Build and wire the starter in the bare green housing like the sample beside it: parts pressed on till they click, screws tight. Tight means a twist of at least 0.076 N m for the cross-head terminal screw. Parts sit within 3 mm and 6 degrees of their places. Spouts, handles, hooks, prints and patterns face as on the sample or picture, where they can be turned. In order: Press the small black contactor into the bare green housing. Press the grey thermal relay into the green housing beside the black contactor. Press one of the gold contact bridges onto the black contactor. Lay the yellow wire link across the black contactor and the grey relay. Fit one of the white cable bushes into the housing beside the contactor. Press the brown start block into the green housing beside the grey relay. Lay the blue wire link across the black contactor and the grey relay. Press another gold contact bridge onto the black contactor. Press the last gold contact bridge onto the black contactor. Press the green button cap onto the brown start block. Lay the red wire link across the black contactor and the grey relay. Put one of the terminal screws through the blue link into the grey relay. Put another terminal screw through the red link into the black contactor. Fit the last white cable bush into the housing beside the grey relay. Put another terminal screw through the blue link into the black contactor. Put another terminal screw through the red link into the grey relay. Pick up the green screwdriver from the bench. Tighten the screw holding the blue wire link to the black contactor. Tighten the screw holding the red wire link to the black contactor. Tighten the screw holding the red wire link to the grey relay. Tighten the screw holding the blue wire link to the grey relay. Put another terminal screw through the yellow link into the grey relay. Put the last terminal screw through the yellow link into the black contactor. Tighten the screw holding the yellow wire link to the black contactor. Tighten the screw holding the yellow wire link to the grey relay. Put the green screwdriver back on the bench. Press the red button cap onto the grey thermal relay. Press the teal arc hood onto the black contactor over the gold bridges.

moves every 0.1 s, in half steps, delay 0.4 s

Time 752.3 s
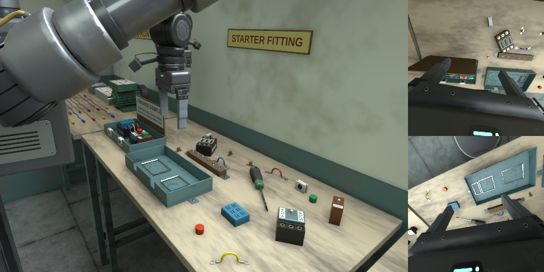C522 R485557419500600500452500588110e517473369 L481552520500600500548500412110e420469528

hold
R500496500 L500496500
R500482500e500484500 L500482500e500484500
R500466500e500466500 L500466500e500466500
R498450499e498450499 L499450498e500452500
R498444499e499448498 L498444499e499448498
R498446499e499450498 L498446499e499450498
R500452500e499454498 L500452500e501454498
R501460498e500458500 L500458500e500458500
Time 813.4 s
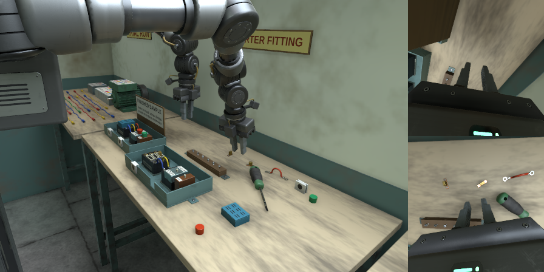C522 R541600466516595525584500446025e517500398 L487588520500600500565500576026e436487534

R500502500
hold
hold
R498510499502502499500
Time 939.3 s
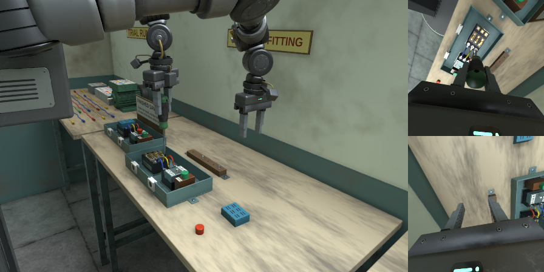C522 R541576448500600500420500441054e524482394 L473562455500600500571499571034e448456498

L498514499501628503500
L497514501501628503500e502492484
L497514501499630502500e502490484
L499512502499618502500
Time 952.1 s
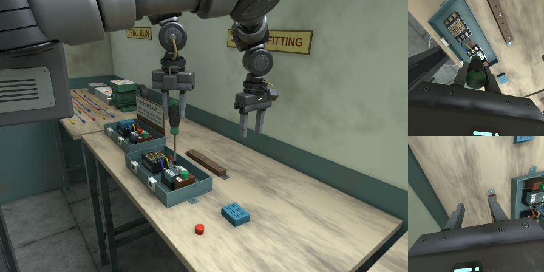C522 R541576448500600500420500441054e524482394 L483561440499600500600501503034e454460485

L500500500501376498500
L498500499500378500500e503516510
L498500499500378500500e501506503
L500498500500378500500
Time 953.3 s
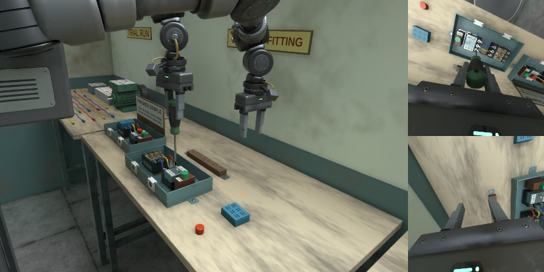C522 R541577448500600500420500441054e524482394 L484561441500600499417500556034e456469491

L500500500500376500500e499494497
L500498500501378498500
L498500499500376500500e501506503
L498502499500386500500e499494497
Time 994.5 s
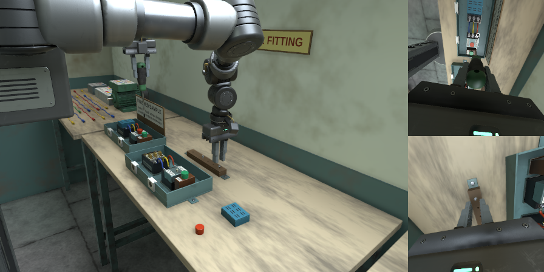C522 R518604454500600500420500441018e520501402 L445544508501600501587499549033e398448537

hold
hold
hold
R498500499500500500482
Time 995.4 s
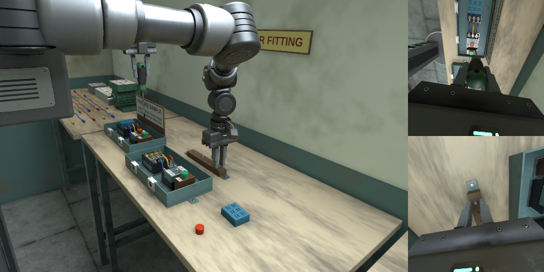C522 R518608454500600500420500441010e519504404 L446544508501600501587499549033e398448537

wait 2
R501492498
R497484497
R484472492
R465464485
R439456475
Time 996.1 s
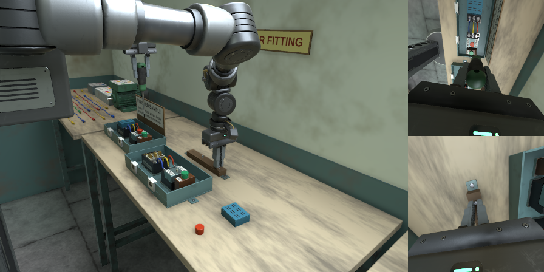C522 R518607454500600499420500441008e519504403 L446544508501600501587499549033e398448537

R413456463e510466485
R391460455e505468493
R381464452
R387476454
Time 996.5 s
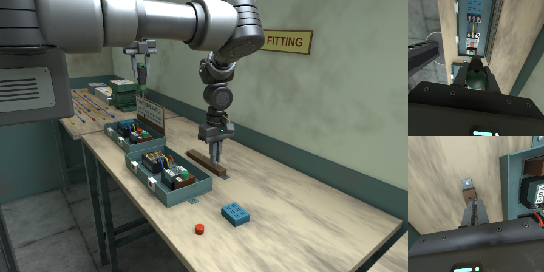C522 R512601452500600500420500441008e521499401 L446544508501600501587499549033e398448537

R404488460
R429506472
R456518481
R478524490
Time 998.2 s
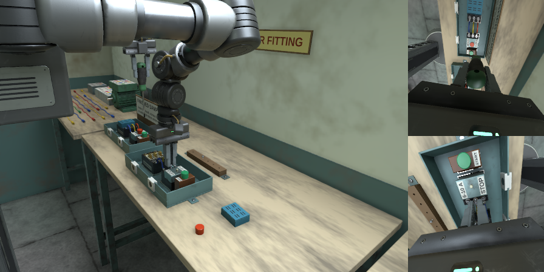C522 R480600439500600499420499440008e519501404 L446544508501600501587499549033e398448537

hold
hold
hold
R502506501
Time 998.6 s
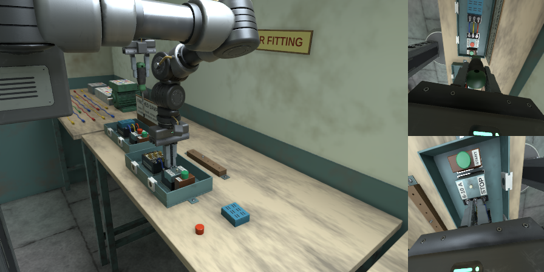C522 R480600439500600500420500440008e519501404 L445544508501600501587499549033e398448537

R502502501e499496502
Re499496502
R499502502
R497502501
hold
R497502497
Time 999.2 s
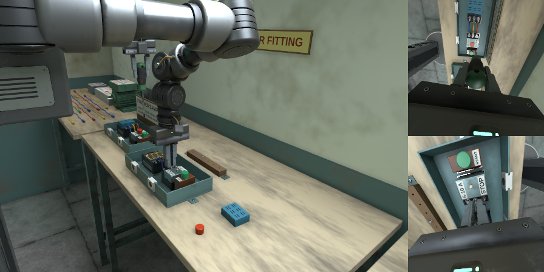C522 R480600439500600500420500440008e519501404 L446544508501600501587499549033e398448537

R498502495
R500502496
R501502496
R503502497
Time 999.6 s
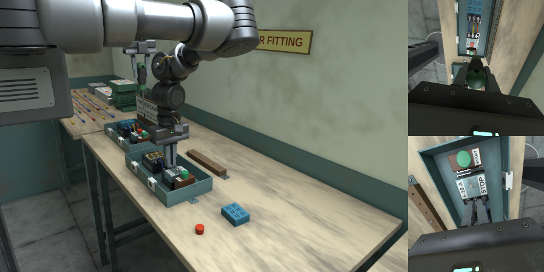C522 R480600439500600499420500440008e519501404 L446544508501600501587499549033e398448537

R504502500
R504502501
R503502503
R499504502
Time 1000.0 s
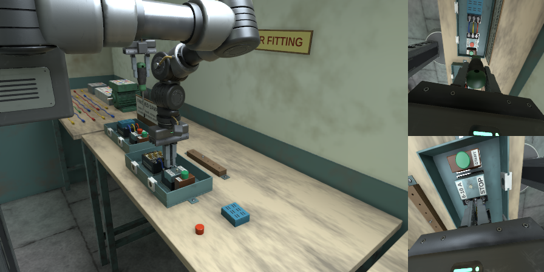C522 R480600439500600500420500440008e519501404 L446544508501600501587499549033e398448537

R497506501
hold
hold
hold
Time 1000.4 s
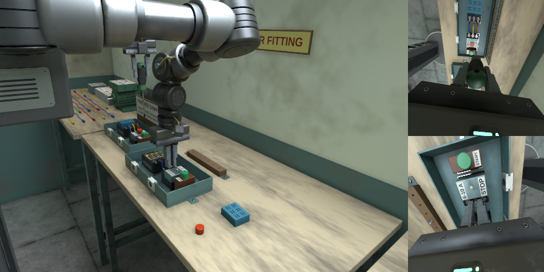C522 R480600439500600499420499440008e519501404 L446544508501600501587499549033e398448537

hold
R500500500500500500510
R500500500500500500505
hold
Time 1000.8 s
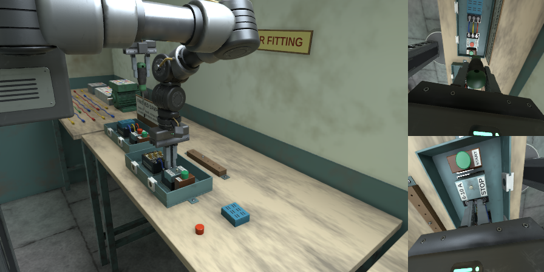C522 R480601439500600499420500440008e519502404 L446544508501600501587499549033e398448537

hold
hold
hold
R500496500
R500488500
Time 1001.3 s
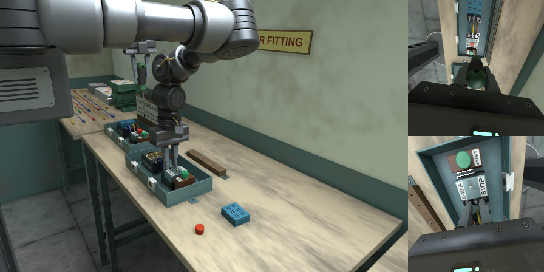C522 R480601439500600499420500440013e519502404 L446544508501600501587499549033e398448537

R500474500
R500458500
R504450506
R512448515
R524462532500500500505e497462503
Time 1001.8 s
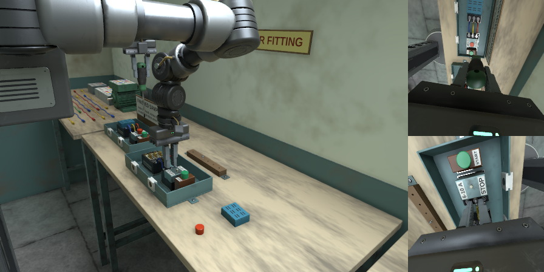C522 R480599439500600499420500440013e519500404 L446544508501600501587499549033e398448537

R540482553
R552508573
R562528585
R566540591
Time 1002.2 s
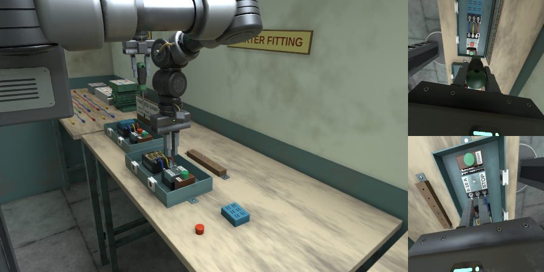C522 R482589442500600500420500440013e519492404 L446544508501600501587499549033e398448537

R566544591
R559544582
R547538564e459530542
R531530543e467524531
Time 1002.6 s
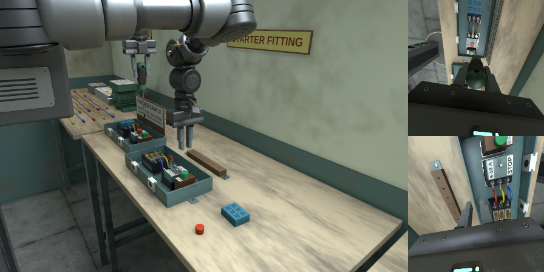C522 R494593458500600499420499440018e515495409 L446544508501600501587499549033e398448537

R517522523e479516516
R507516509
hold
hold
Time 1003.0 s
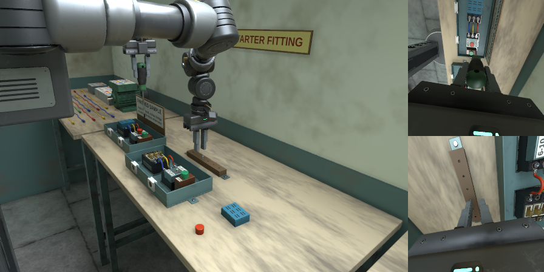C522 R503601471500600499420499440018e507501418 L446544508501600501587499549033e398448537

hold
R500506500503502499500
R502512501
R501518498
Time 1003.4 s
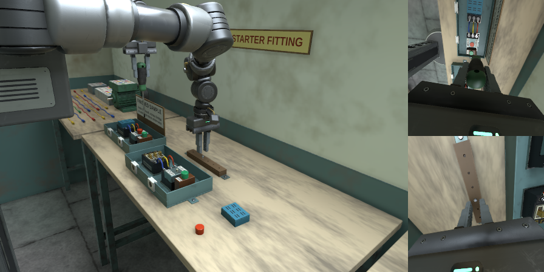C522 R504603472500600499420500440018e506503419 L446544508501600501587499549033e398448537

R501520498
R500518500
R500512500
hold
hold
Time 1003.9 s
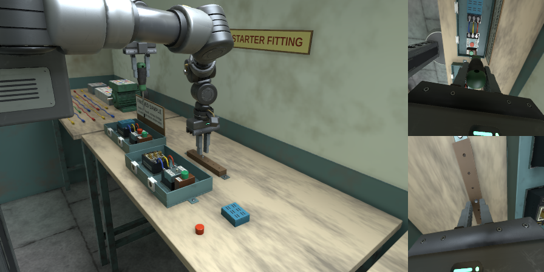C522 R505605472500600500420501440018e506505419 L446544508501600501587499549033e398448537

hold
R500500500500500500482
hold
hold
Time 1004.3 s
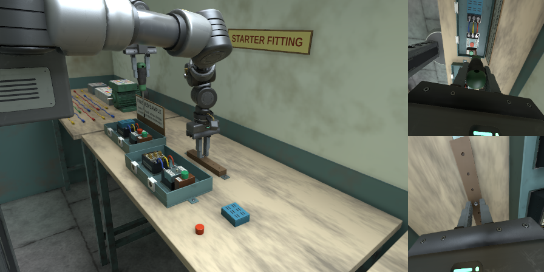C522 R505607472500600500420501440018e506506419 L446544508501600501587499549033e398448537

hold
hold
hold
hold
hold
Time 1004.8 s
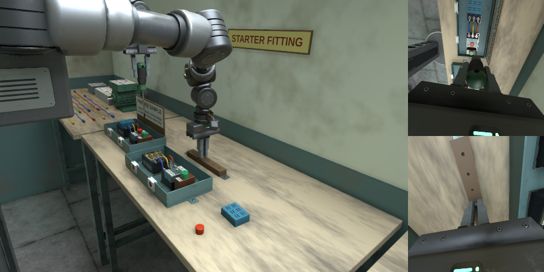C522 R505608472500600500420501440008e506506419 L446544508501600501587499549033e398448537

R500492500
R497484497
R488472491
R472462483
R449452470
R428448458e522458481
R410448449e516458485
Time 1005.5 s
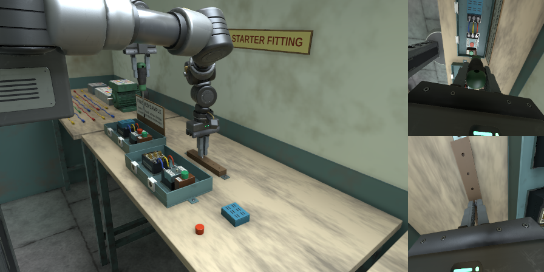C522 R504605472500600500420501441008e507504418 L446544508501600501587499549033e398448537

R398450441e511464489
R398458441e501478496
R409472447e493484506
R427494460e491498512
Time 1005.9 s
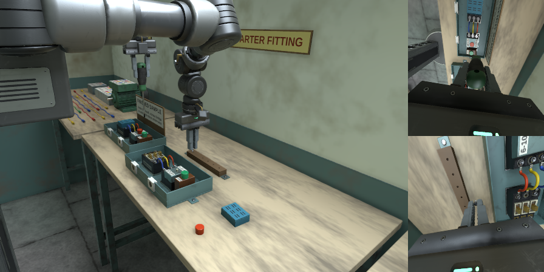C522 R491595465501600501420501441008e511497415 L446544508501600501587499549033e398448537

R448516472e489518513
R470536483e492532510
R488542493500500500500
R498534499
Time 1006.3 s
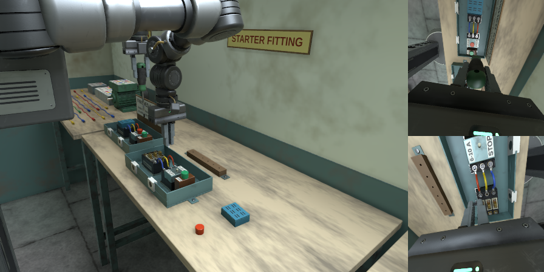C522 R473589455501600501420501440008e510493415 L446544508501600501587499549033e398448537

R500524500
hold
R499504497
hold
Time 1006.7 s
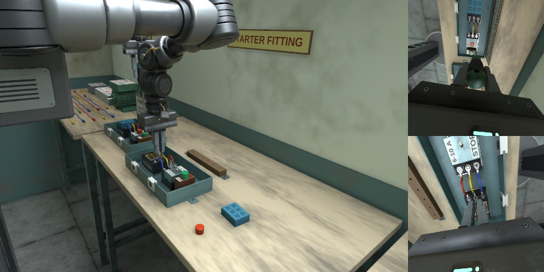C522 R469596453501600500420501441008e509499417 L446544508501600501587499549033e398448537

hold
hold
R502504501
R502508501
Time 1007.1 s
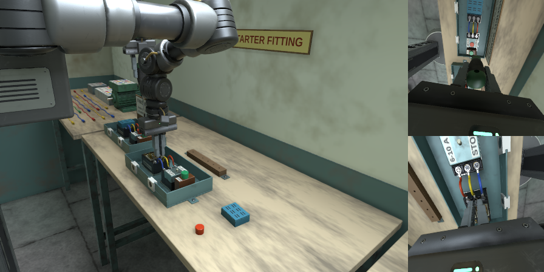C522 R469598452501600501420501440008e509500417 L446544508501600501587499549033e398448537

R502512501
R500514500
R500514500
R500510500
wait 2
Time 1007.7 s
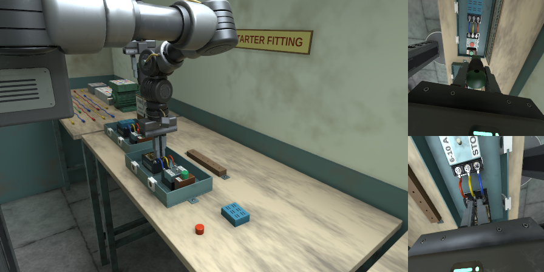C522 R470600453501600500420501441008e509502417 L446544508501600501587499549033e398448537

R500500500
hold
hold
R500498500500500500510
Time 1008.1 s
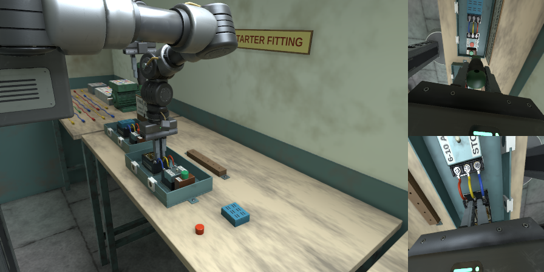C522 R470601453500600500420501440008e509503417 L446544508501600501587499549033e398448537

R500498500500500500505
hold
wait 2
R500500500
R500496500
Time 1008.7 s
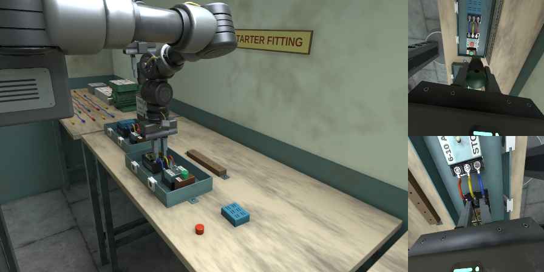C522 R470601453500600500420501440015e509503417 L446544508501600501587499549033e398448537

R500488500
R501472498 L503498497498496499500
R501456498 L509500493497486501500
R504444489500502500521 L513502483497466501500
R511442476500508500500 L516504470499442502500
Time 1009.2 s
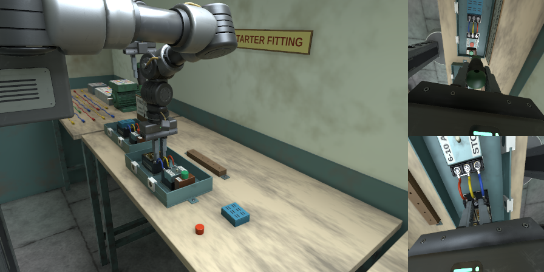C522 R470601453500600500420501440013e509502417 L446544508501600501587499549033e398448537

R524456453500514500500 L518504458500420500500e539494480
R535474430500522500500 L522506446500400500500e548492473
R545494408500530500500 L524508441500390500500e551496472
R553510392500534500500 L525508439500386500500e554502471
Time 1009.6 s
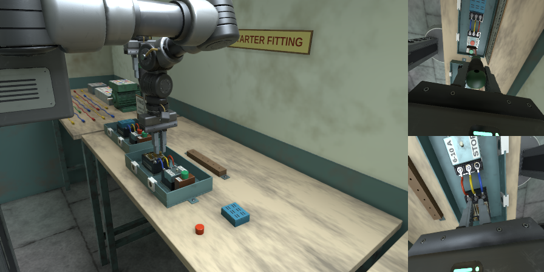C522 R470592452501600501419501441013e511495414 L447545506500600499578500562033e401449536

R557518382499536502500e562510397 L524508441500384500500e554502469
R557522380499538502500 L523508443500384500500e552500468
R555520380497538501500 L522508440498384499500e551502466
R558520379498538499500 L522508440498384499500e549504465
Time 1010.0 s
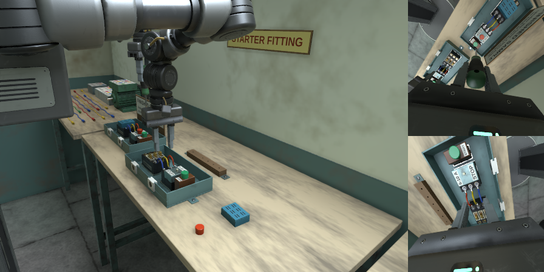C522 R477588437501600501410501455034e522494400 L452546496500600499522501598033e411448531

R557520380500538500500 L522508440500384500500e550506463
R557522380500538500500 L522508442500384500500e551508461
R552526389500536500500 L524508441500384500500e549510461
R544530403500530500500 L524508441498384499500e546508457
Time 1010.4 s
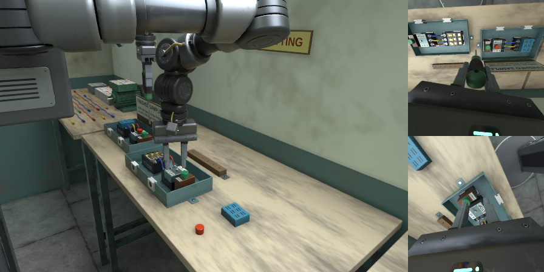C522 R489592413500600500402500480034e532496376 L456548484500600499446501584033e422448524

R533534429498522499500 L524508443498384499500e544510457
R524536453498514499500 L521508444498384499500e542508456
R514532475498508499500 L521510444498386499500
R505524491500504500500 L523510444498388499500
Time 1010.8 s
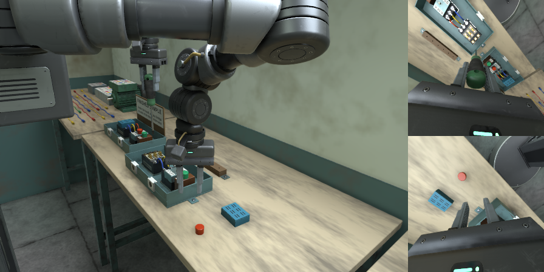C522 R500597391500600501400500505034e535500347 L461550472500600500402500521033e432450516

R500516500 L521512448500396500500
L519518456500410500500
L512524468500434500500e529522473
L505526481498460499500e520520482
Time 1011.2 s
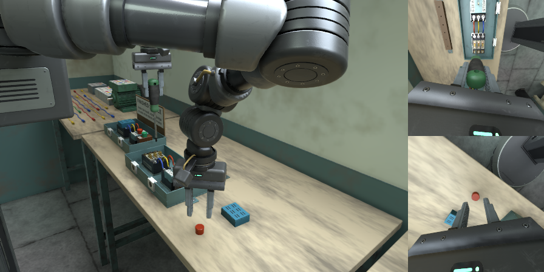C522 R504603382500600500401500514034e534504339 L466552461501600499416500446033e440452508

L502524490498478499500
L501518498
L500512500
hold
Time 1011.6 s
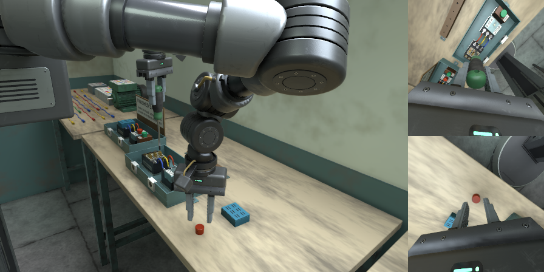C522 R504605382500600500401500515034e534505339 L469556453500600500457500410033e446457502

hold
hold
L497506501502504501500
L497512501502508501500
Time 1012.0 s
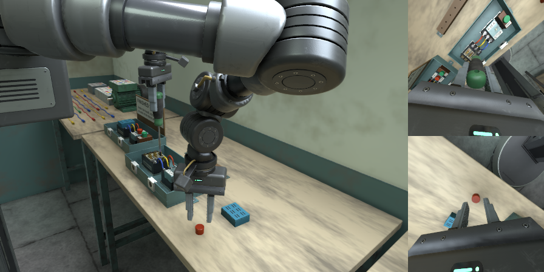C522 R504605382500600500401500515034e534505339 L469559452501600499463500407033e448459501

L497518501500510500500
L498516499500516500500
L498510499500552500500
L498508499500594500500e500494494
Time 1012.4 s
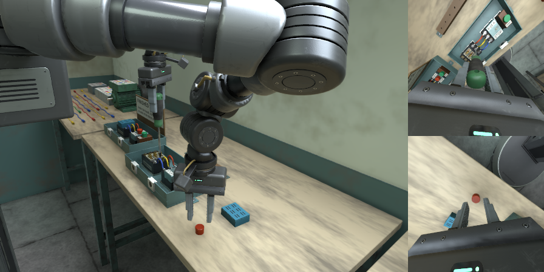C522 R504605382500600500401500515034e534505339 L469561452500600500461500408033e448460501

L499510502500620500500e500494494
L500510500499626502500e500494494
L500510500499628502500e500496494
L500510500499626502500e501496492
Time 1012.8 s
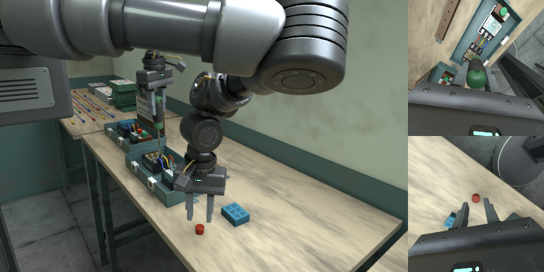C522 R504605382500600500401500515034e534505339 L469562452501600500433501426033e449460500

L500510500500626500500e500496494
L498510499500626500500e501496492
L498510499499626502500e501496492
L500510500499626502500e501494492
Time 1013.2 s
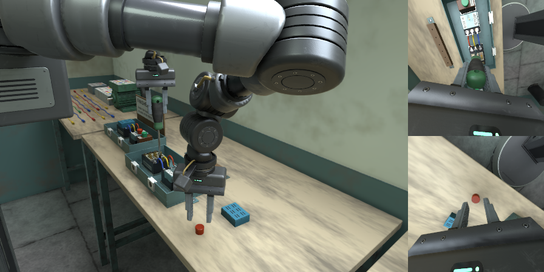C522 R504605382500600500401500515034e534505339 L469562452501600500400501502033e448457499

L500510500499624502500e502494488
L498510499499626502500
L498510499499626502500
L498510499499626502500
